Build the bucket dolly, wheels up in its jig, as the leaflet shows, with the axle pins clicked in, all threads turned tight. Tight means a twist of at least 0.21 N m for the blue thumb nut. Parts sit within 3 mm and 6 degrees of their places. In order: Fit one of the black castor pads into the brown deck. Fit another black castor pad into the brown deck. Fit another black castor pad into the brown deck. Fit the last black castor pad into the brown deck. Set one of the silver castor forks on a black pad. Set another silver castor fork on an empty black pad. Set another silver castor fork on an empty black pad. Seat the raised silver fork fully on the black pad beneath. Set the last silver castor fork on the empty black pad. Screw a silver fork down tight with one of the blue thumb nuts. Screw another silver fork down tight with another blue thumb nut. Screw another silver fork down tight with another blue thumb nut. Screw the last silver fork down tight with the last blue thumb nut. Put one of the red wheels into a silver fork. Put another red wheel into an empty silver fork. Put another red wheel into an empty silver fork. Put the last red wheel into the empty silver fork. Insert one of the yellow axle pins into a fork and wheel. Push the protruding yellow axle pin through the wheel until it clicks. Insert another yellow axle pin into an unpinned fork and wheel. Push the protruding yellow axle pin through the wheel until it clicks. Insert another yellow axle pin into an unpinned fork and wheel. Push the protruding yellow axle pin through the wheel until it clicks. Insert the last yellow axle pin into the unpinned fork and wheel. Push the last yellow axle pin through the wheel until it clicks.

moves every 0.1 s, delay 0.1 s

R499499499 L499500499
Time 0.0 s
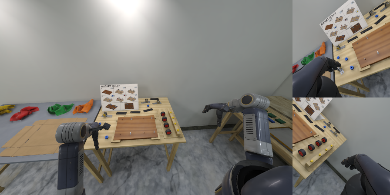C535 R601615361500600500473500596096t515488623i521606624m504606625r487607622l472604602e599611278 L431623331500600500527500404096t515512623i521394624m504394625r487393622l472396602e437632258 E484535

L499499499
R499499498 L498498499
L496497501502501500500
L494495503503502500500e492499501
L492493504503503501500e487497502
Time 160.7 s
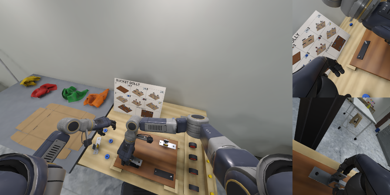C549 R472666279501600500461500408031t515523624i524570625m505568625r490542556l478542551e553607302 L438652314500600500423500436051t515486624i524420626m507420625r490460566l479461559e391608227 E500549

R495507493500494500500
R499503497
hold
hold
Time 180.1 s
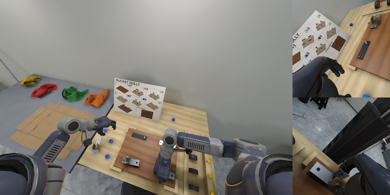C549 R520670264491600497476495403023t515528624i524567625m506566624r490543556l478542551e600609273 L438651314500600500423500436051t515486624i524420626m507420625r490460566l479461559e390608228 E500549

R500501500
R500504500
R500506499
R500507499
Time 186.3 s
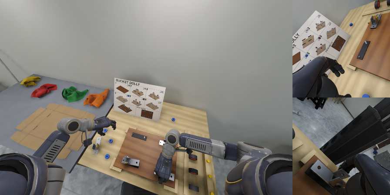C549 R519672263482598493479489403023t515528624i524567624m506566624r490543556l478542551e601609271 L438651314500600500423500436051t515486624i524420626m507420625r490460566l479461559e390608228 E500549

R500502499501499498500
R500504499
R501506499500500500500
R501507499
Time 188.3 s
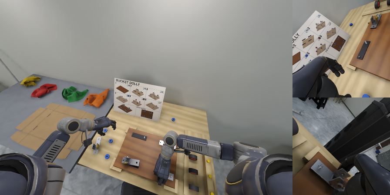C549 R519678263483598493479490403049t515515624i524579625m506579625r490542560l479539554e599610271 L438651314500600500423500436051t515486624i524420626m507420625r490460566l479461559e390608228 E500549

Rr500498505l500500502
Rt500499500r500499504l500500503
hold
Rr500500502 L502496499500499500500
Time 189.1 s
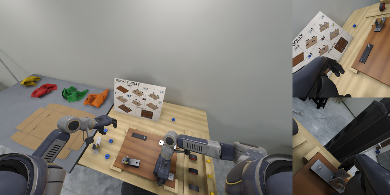C549 R519678263483598493479490403053t515513625i524581626m506581625r490540566l478539559e599610271 L443644315502600499429500429051t515486624i524420626m507420625r490460566l479461559e390608231 E500549

R501489500 L535470505498484497500
R502483501500502500500 L542478506497482497500
R505479503500506500500 L545490506497482496500
R509479508500510499500 L545504506498481495500
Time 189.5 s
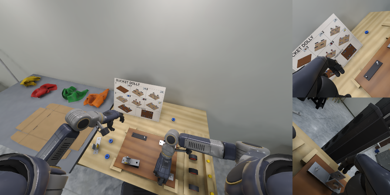C549 R520672264483598494475490404053t515513625i524581626m506581625r490540566l478539560e602608270 L460635318508600496449500414051t515486624i524420626m507420625r490460566l479461559e395615244 E500549

R513482513500515499500 L543518506499481495500
R516487515501518499500 L537528505499482496500
R516491516501518499500 L530533503499485496500
R515492516500518499500 L522531502500488497500
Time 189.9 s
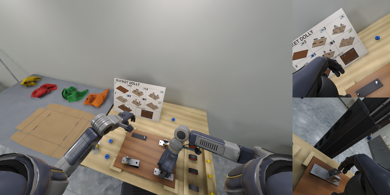C549 R526665271483599499452491413053t515513625i524581626m506581625r490540566l478539560e609603261 L476646320515599496474500404051t515486624i524420626m507420625r490460566l479461559e409625246 E500549

R514493516500519498500 L514525502501491498500
R514493515500518498500 L508515501501495498500
R513494514500518499500 L503506500
R513494514500518499500 L500501499500500500500
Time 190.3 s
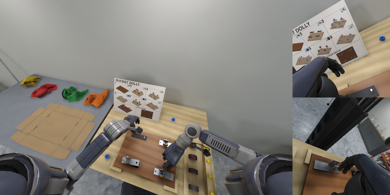C549 R533662278486599503429492430053t515513625i524581626m506581625r490540566l478539560e614599251 L481653321518598498482501402051t515486624i524420626m507420625r490460566l479461559e412627244 E500549

R513494514500518499500
R513495514499518498500
R513495514499519498500
R512494514500519499500
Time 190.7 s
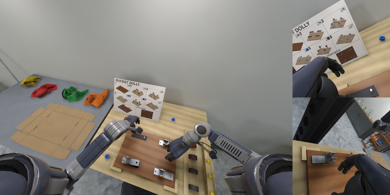C549 R539660285489599505412493452053t515513625i524581626m506581625r490540566l478539560e615598242 L481653321518598498482501402051t515486624i524420626m507420625r490460566l479461559e412627245 E500549

R512494513500518499500
R512495513499518499500
R512495514499518499500
R512495513499518499500
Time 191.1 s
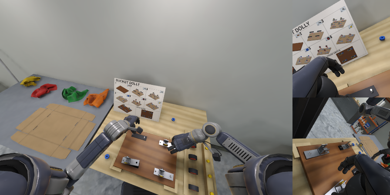C549 R544658291492599507403494479053t515513625i524581626m506581625r490540566l478539560e615597235 L481653321518598498482501402051t515486624i524420626m507420625r490460566l479461559e412627245 E500549

R512495513499518499500
R512495513499518499500e501495489
R512495513500518499500e505488493
R511494513499518499500e505489495
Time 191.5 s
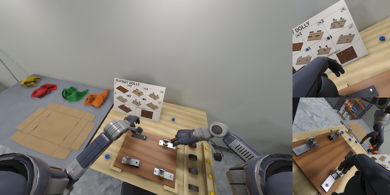C549 R550656298495600507400495506053t515513625i524581626m506581625r490540566l478539560e615594230 L481653321518598498482501402051t515486624i524420626m507420625r490460566l479461559e412627245 E500549

R512494514499518499500e507486498
R512495514499519499500e507484499
R512495514499519500500e504490496
R513495514499518500500
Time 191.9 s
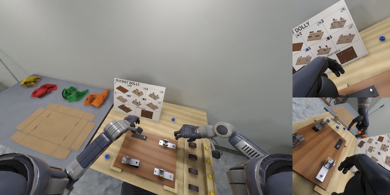C549 R555654304498600505406496535053t515513625i524581626m506581625r490540566l478539560e618589229 L481653321518598498482501402051t515486624i524420626m507420625r490460566l479461559e412627245 E500549

R513495514499518499500
R513495515499518499500
R513495515499518500500
R514495515499518500500
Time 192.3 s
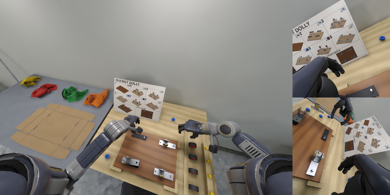C549 R561652311499600503419497559053t515513625i524581626m506581625r490540566l478539560e617589228 L481653321518598498482501402051t515486624i524420626m507420625r490460566l479461559e412627245 E500549

R515495516499518500500
R515496517499519500500
R515496518499519500500
R515496517499517500500
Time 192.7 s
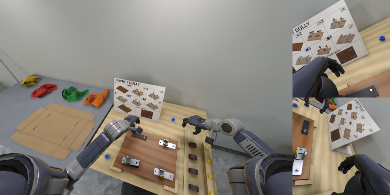C549 R568650319500600501439499579053t515513625i524581626m506581625r490540566l478539560e617590228 L481653321518598498482501402051t515486624i524420626m507420625r490460566l479461559e412627245 E500549

R515497517499516500500
R513498514500513500500
R510499511500510500500
R506499506500506500500
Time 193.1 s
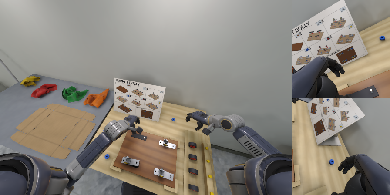C549 R574649325499600500456500590053t515513625i524581626m506581625r490540566l478539560e616592231 L481653321518598498482501402051t515486624i524420626m507420625r490460566l479461559e412627245 E500549

R502499502
hold
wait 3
R498500499 L498500499
hold
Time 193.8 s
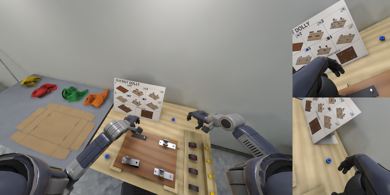C549 R575649326500600500458499591053t515513625i524581626m506581625r490540566l478539560e616593231 L481653321518598498482501402051t515486624i524420626m507420625r490460566l479461559e412627245 E500549

R498499498
hold
hold
hold
B497501500
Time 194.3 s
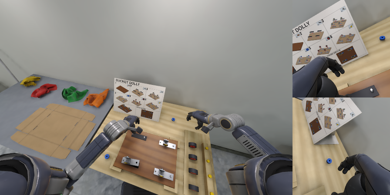C549 R575649326500600500458499591053t515513625i524581626m506581625r490540566l478539560e616593231 L481653321518598498482501402051t515486624i524420626m507420625r490460566l479461559e412627245 E500549

B487504500
B472508499
R498497495 B459512499
B450514498
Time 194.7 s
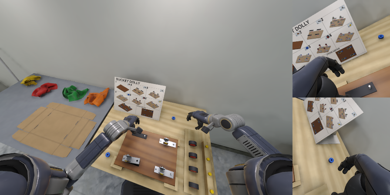C549 R574650324499600500458500591053t515513625i524581626m506581625r490540566l478539560e614592224 L480654319518598497482500402051t515486624i524420626m507420625r490460566l479461559e409626239 E500549

B446516498
B446516499
B450515499
B458512499
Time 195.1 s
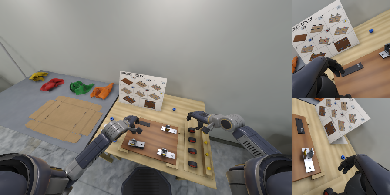C549 R575649326500600501458499591053t515513625i524581626m506581625r490540566l478539560e616593230 L481653322518598498482502402051t515486624i524420626m507420625r490460566l479461559e411627243 E500549

B470508499
B484504499
hold
hold
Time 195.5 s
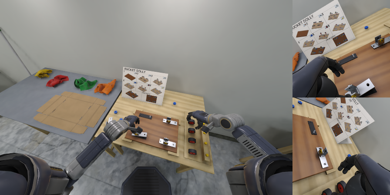C549 R575649327500600501458499591053t515513625i524581626m506581625r490540566l478539560e617593233 L481653322518598499482502402051t515486624i524420626m507420625r490460566l479461559e412627247 E500549

hold
hold
hold
hold
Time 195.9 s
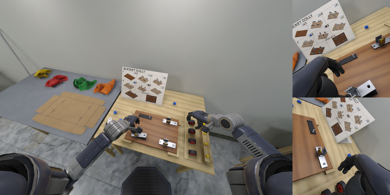C549 R575649326499600500458500591053t515513625i524581626m506581625r490540566l478539560e616593230 L481653321518598498482501402051t515486624i524420626m507420625r490460566l479461559e411627244 E500549

hold
hold
hold
hold
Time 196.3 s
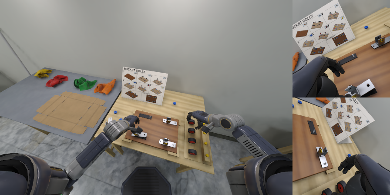C549 R575649326500600500458499591053t515513625i524581626m506581625r490540566l478539560e616593231 L481653321518598498482501402051t515486624i524420626m507420625r490460566l479461559e412627245 E500549

L499504498
L498510497
L497516498500499500500
L498518499
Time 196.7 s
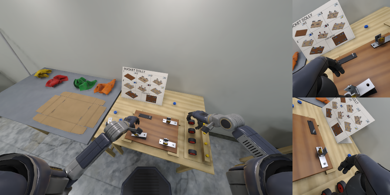C549 R575649326499600501458499591053t515513625i524581626m506581625r490540566l478539560e616593231 L480656321518598498482501402051t515486624i524420626m507420625r490460566l479461559e410626244 E500549

L498517498
L498514498
L499508499
hold
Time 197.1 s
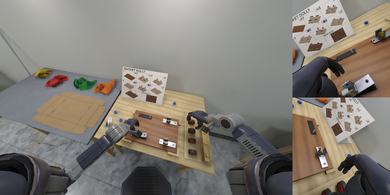C549 R575649326500600500458499591053t515513625i524581626m506581625r490540566l478539560e616593231 L480663321518598498483501401051t515486624i524420626m507420625r490460566l479461559e408625243 E500549

hold
hold
hold
L498505498500499500500
L498511498
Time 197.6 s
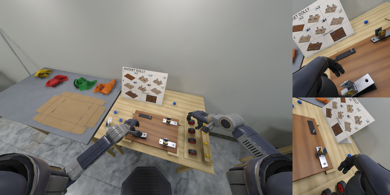C549 R575649326500600500458499591053t515513625i524581626m506581625r490540566l478539560e616593231 L480665321518598498484501401051t515486624i524420626m507420625r490460566l479461559e407625243 E500549

L498514498
L498514499
L498512499
L499509499
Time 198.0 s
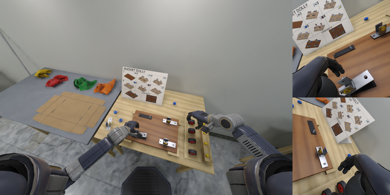C549 R575649326500600500458499591053t515513625i524581626m506581625r490540566l478539560e616593231 L479671320518598498484501401051t515486624i524420626m507420625r490460566l479461559e406624243 E500549

hold
hold
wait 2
L499501499t500496500i500504500m500504500
Lt500495500i500505500m500505500
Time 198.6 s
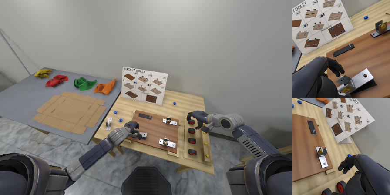C549 R575649326500600500458499591053t515513625i524581626m506581625r490540566l478539560e616593231 L479672320518598498484501401051t515486624i524421626m507420625r490460566l479461559e406624243 E500549

L499501499t500495500i500506500m500505500
L500501499t500496500i500506500m500505500e497498502
Lt500496500i500506500m500505500e494497505
Lt500496500i500501500m500505500
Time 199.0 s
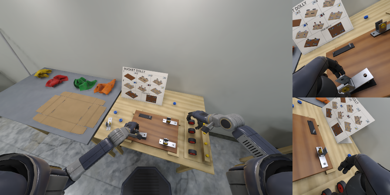C549 R575649326500600500458499591053t515513625i524581626m506581625r490540566l478539560e616593231 L479672320518598498484501401038t515481624i524427626m507427625r490460566l479461559e405623244 E500549

L499500499t500496500m500505500
Lt500496500m500501500
Lt500499500i500503500m500501500
Lt500493499i499506499m500504499r500500499l500500499
Lt500487497i499509498m499508497r500500497l500500497
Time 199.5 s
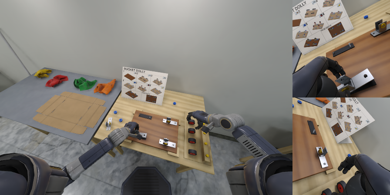C549 R575649326500600500458499591053t515513625i524581626m506581625r490540566l478539560e616593231 L479672320518598498484501401033t516477625i524429626m507430626r490460566l479461559e405623244 E500549

L500498499t501485496m499508497
L500495499t501485496i499509498m500508497r500500497l501500497
L502492499502502504500r500500497
L504491498503504510500r500500497l500499498
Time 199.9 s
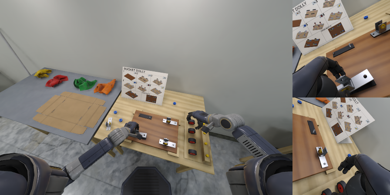C549 R575649326500600500458499591053t515513625i524581626m506581625r490540566l478539560e616593231 L479671320515599499483501402030t515476624i524430625m506432625r490460562l479460556e406623244 E500549

L505491498503504512500r500500497l500500498
L505493498503504511500t501483496i499510498m500509498r500500497l500500498
L503496498502503507500t502481495m499510497l500499498
Lt502479494i498512497r500499498l500499498
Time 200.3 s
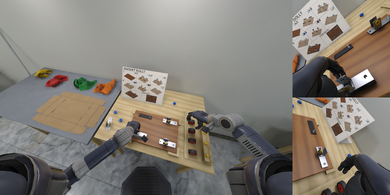C549 R575649326500600500458499591053t515513625i524581626m506581625r490540566l478539560e616593231 L481668320500600502477502403030t515476624i524431626m506432625r491460559l479460553e410626247 E500549

hold
Lr499499498l500499499
Lr499499499l500499499
L500500499498501498500
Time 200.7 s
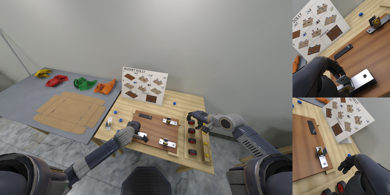C549 R575649326500600500458499591053t515513625i524581626m506581625r490540566l478539560e616593231 L481668320500600502477502403029t515476624i524431625m505432625r490459557l478458551e410626248 E500549

L500501499497501496500
L499500499498501497500r500498499
hold
L499501499
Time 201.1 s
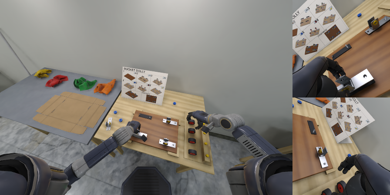C549 R575649326500600500458499591053t515513625i524581626m506581625r490540566l478539560e616593231 L481669320504600499475500403029t515476624i524431625m505432625r490457556l478458551e409626247 E500549

L499504499
L499506499
L499507499
L499508499
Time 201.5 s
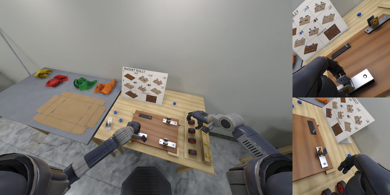C549 R575649326500600500458499591053t515513625i524581626m506581625r490540566l478539560e616593231 L481671320504600499475500403029t515476624i524431625m505432625r490457556l478458551e409625247 E500549

L499508499
L500506499
L500503499
hold
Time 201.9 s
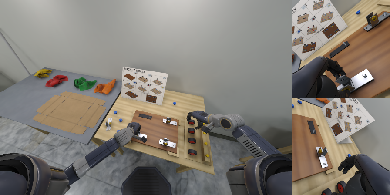C549 R575649326500600500458499591053t515513625i524581626m506581625r490540566l478539560e616593231 L481674320503600499475500403029t515476624i524431625m505432625r490457556l478458551e409625247 E500549

hold
Rt500503500i499498500m500498500 L500500499t500490498i499506499m500505499
Rt501508499i499496499m500496499r500500498l501500498 Lt500501500i500501500m500501500
Rt500503500i500499500m500499500r500500499l501500500 Lt500501500i500499500m500499500
Rt500498500r500500501 Lt500502500i500497500m500497500
Rr500500501l500500501 Lt500503500i500496500m500496500
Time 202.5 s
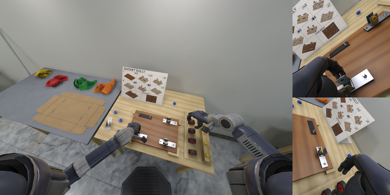C549 R575649326500600500458499591048t515516624i524579626m506579625r490540566l479539559e616593231 L481674320504600499475500403034t515478624i524429626m505430626r490457556l478458551e409625247 E500549

L499500499t500508500i500492500m500491500r500501502l500501501
L499500499t500508500m501490499r500504503l501503503
Lt500505500m501493499r500501505l500501504
Lm501498500r500501503l500501503
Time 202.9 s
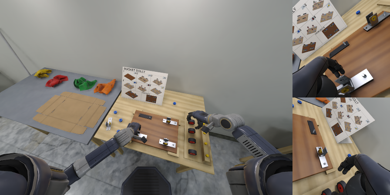C549 R575649326500600500458499591051t515514624i524580626m506580625r490540566l479539559e616593231 L481674320504600499475500403050t515486624i524421626m506420625r490460559l478460554e409625247 E500549

Lr500499505l500499504
R496500499 L499496499l501501504
R489500500500498499500 L499489499l501501504
R478501501501496499500 L494484498r500500502
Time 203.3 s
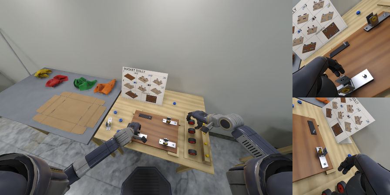C549 R573649326500600500457500590051t515514624i524580626m506580625r490540566l479539559e616593232 L481672320504600499475500403051t515486624i524421626m506420625r490459564l479461559e409625248 E500549

R469503502501495499500 L485480497
R459504503501493498500 L472480495r500501501
R450504503501490497500 L460482493r500501501
R445505503502489497500 L452485492
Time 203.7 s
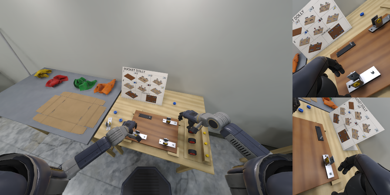C549 R556651328503600502447500585051t515514624i524580626m506580625r490540566l479539559e614599242 L470664318503600499475500403051t515486624i524421626m506420625r490460566l479461560e398618245 E500549

R445505503502489497500 L449488491
R446505504502488497500 L449489491
R446505504503487498500 L450489491500498500500e468453479
R446505503503487498500 L451490492500496500500e471449482
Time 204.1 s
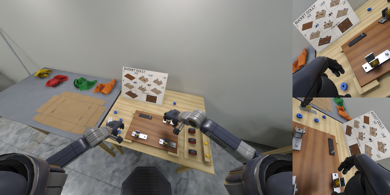C549 R532654330506600506432500574051t515514624i524580626m506580625r490540566l479539559e607607258 L448659314504600500476500403051t515486624i524421626m506420625r490460566l479461560e382599235 E500549

R447505503503487498500 L451490492500495501500
R447505503503487498500e474507541 L450490492500494501500e484452480
R447506504504486498500 L450490491500492501500e487449483
R446506504504486498500 L450490491500492501500
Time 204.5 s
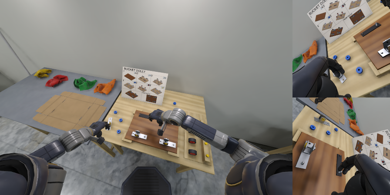C549 R509656332508599511419500558051t515514624i524580626m506580625r490540566l479539559e596610277 L426655311503600500486500401051t515486624i524421626m506420625r490460566l479461560e375577227 E500549

R447505503504486498500 L451490491500492502500
R447505503504486499500 L453490492500493502500
R448505504504486499500e463494533 L458491493500494501500
R448505504504486499500e461490532 L466492494501495501500
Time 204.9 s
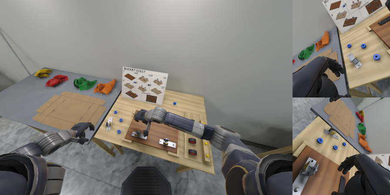C549 R485659334509598518408501540051t515514624i524580626m506580625r490540566l479539559e579610292 L405651308501600500497500400051t515486624i524421626m506420625r490460566l479461560e374559221 E500549

R448505504505486499500e459489529 L475494495500497501500
R448505504505487500500e458489525 L485496496500498500500
R448504505504487500500 L495498498
R449504505504487501500
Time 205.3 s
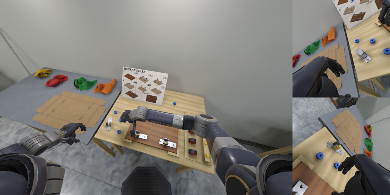C549 R461662336506597525402501520051t515514624i524580626m506580625r490540566l479539559e560604304 L398649307501600500500500400051t515486624i524421626m506420625r490460566l479461560e375552220 E500549

R449504505504487501500 L501499499
R449505505504488501500
R448505505504489501500
R451507505504490501500e445487496
